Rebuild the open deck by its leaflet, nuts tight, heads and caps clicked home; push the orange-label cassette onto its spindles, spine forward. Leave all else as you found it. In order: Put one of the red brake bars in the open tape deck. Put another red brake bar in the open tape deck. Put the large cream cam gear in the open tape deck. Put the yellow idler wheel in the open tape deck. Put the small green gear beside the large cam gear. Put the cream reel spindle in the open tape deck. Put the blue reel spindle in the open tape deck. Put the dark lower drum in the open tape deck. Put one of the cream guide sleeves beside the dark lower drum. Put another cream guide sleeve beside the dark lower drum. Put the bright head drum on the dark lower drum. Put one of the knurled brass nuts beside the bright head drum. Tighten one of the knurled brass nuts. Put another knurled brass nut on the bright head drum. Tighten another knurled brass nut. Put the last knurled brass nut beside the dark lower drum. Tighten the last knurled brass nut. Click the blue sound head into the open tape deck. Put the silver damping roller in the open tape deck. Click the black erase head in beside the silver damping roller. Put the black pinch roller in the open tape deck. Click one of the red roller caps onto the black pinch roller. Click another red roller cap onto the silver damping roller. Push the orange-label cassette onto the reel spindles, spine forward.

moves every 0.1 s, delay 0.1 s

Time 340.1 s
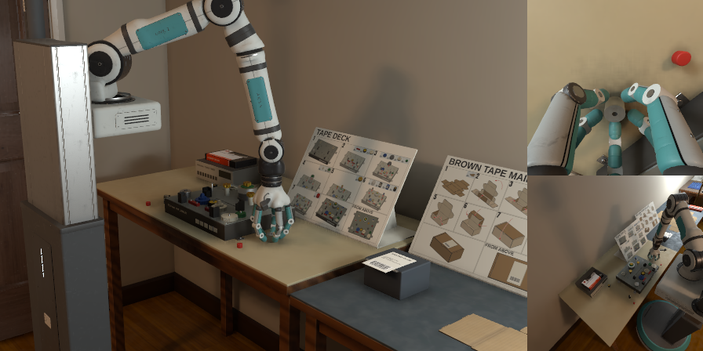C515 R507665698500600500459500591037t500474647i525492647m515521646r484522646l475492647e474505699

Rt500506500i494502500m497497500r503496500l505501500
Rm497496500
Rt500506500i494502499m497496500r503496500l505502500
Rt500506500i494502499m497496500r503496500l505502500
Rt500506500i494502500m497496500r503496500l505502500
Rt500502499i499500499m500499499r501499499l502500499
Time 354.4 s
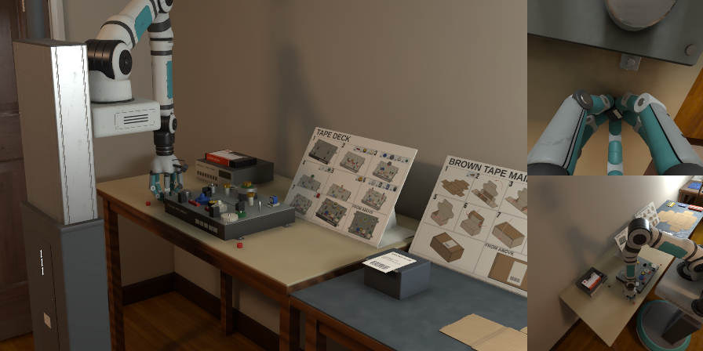C515 R419664786500600500400500509018t500484646i512497646m510514645r490514646l485496646e416499777

R501483499
R502479499
R503480500
R505481501
R507482502
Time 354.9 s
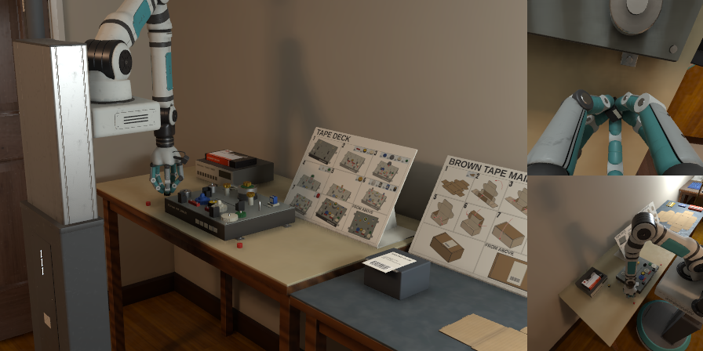C515 R420656786500600500400500509017t500484646i512497646m509514645r490514646l485495646e416492773

R510484502500502500500
R512486502500505500500
R513488503500506500500
R515489504500507500500
R517492504500508500500i485503491m492488493r508487492l517506490
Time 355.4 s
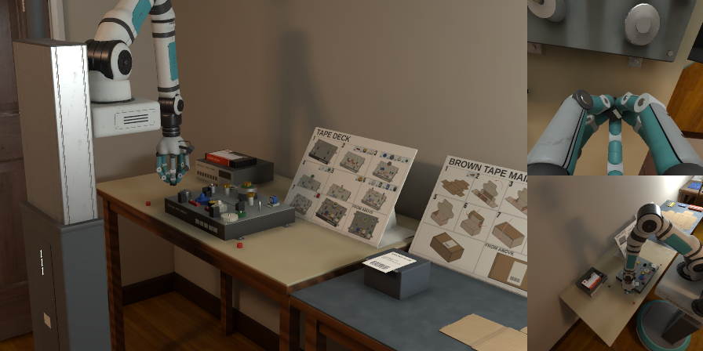C515 R425648788500600500401500515017t500484646i512497646m509514645r490514646l485495646e418486767

R518494505500508500500
R521496506500509500500
R525497508500511500500
R527498507500513500500
R529499506500514499500
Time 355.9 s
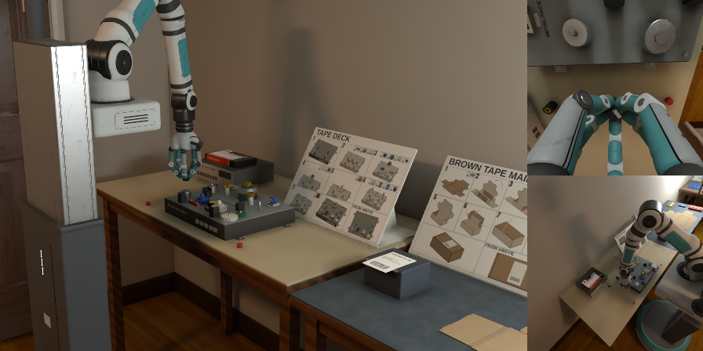C515 R437645792500600500405500532017t500484646i512497646m509514646r490514646l486496646e423485764

R529499504500513499500
R527499502500513500500
R526499501501513500500
R525499499500512499500
R524499496500510499500
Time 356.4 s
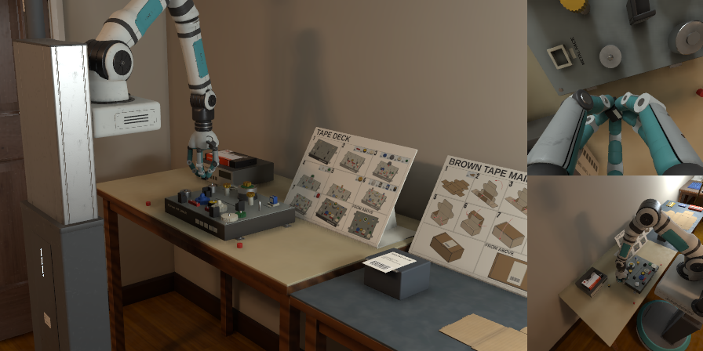C515 R452645795500600500416500555017t500484646i512497646m509514646r490514646l486496646e432488762

R523499494500510500500
R524499492500511500500
R524499489500511500500
R525500488501510499500i485502491
R524502488500509499500
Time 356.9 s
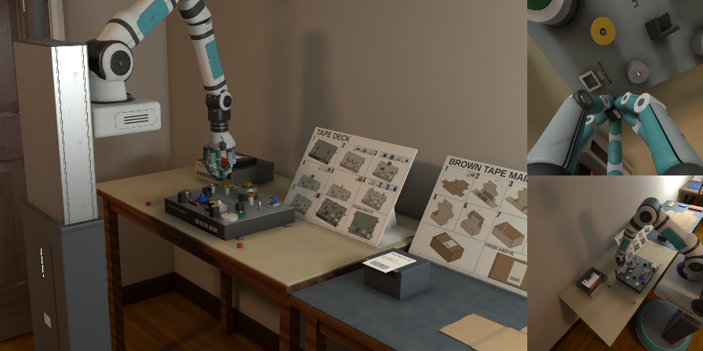C515 R466645792500600500429500571017t500484646i512497646m509514646r490514646l486496646e439490758

R519505490500507500500
R512506493500504500500
R506503495
hold
hold
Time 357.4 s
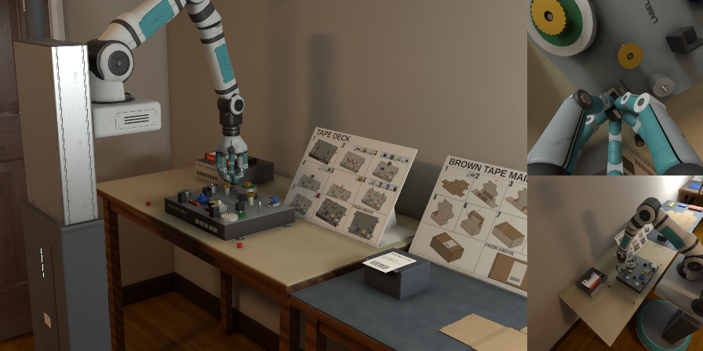C515 R474647787500600500437500578017t500484646i512496646m509514646r490514646l485496646e444492756

hold
R499500499500499500500
R499501498500496500500
R500502498500496499500
R500503498500498499500
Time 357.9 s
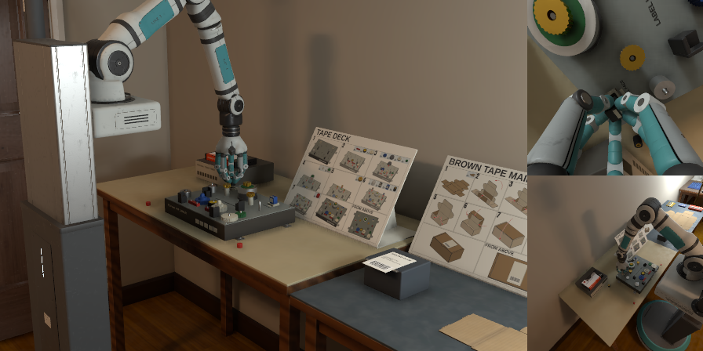C515 R474648787500600500435501576017t500484646i512496646m509514646r490514646l485496646e445492756

R499504499
R500505499
R500505499
R500505499t499514492i483502489m491486491r508485490l520507487
R500506498t499515491i481503488m490484489r510483489l522507486
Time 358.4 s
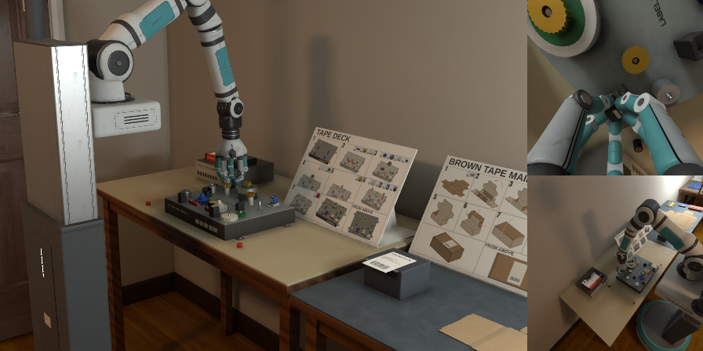C515 R474650787501600500434501575017t500484646i512496646m509513645r490514646l486496646e445494757

R499508498t499517490i479504486m489483487r511481487l524508484
R499509499t499517490
Rt499517490m489483488
R500499499t500516490i480507485m488483487r513482486l523507485
hold
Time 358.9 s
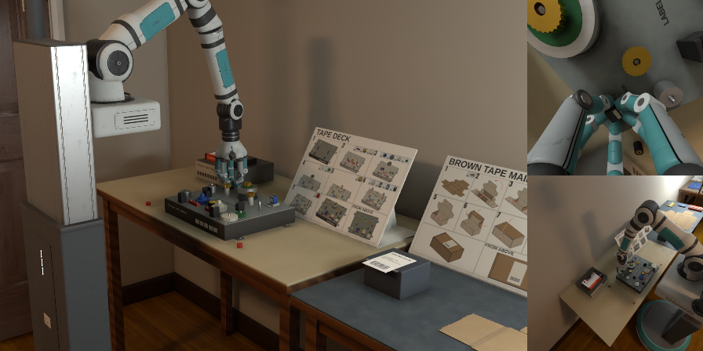C515 R474652787501600500434501575016t500484646i512496645m509513645r490513645l486496646e446496758

hold
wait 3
R499499499i479505486
R499498499
hold
hold
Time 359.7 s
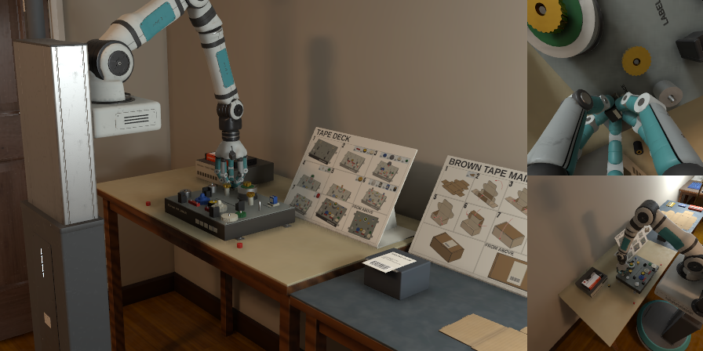C515 R474652787501600500434501575016t500484646i512497645m509513645r491514645l486495646e446495758

Rt500508496i489503494m493491494r506490494l512504493
R500498498t500501500i499500500m500499500r501500500l501500500
Rt500499500i501500500m500501500r500501500l499500500
hold
R500499499t500500499i500500499m500500499r500500499l500500499
Rt500499499i501500499m501500499r499500499l500500499
Rt500495499i505498499m503504499r497503499l496498499
Rt500494500i509497500m504506500r496505500l493497500
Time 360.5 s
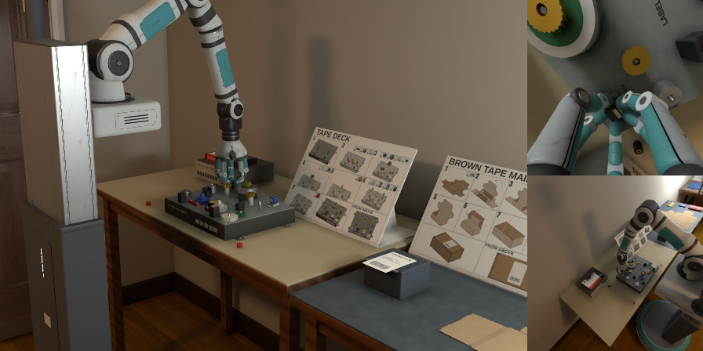C515 R474651787501600500434501575022t500481646i515496645m511515645r489516646l483495646e446495758

Ri507497501m503505501l494498500
Rt500498501m502502502r498502502
Ri502499501m500500501r500500501
Rl500500501
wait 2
R499496499
R499489500
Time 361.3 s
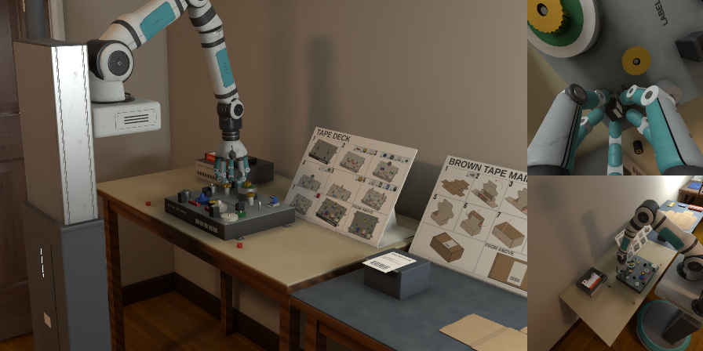C515 R474651787501600500434501575032t500476647i522493646m514520646r486520646l477493647e446495758

R498485503
R496486506501501500500
R494489509501502500500
R493492512502503499500
R492494515503505498500
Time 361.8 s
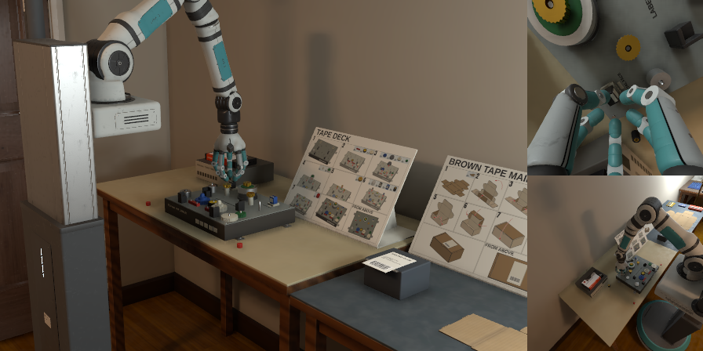C515 R473645790501600500435501576032t500476647i522493646m514520646r486520646l477493647e442491757

R490497519504506498500
R486499525505508496500
R482499532506511495500
R481499535506512495500
R483499532506511495500
